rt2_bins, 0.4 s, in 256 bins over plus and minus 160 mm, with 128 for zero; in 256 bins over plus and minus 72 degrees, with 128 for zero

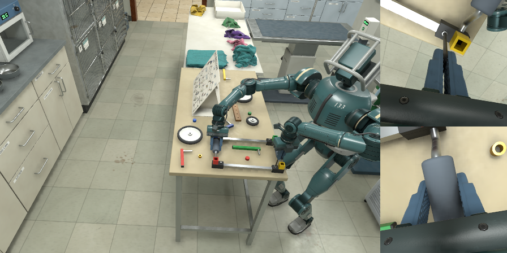R 639 -179 863, 22 36 -91, 85 -53 0, 35. L 427 66 937, 0 -1 -100, -95 31 0, 4. Base. Camera 1251 627 1882, -37 -66 -66, -89 46 4

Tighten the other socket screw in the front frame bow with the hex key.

0 128 128 128 128 128 128 255 131 124 128 128 128 42 255 128 128 128
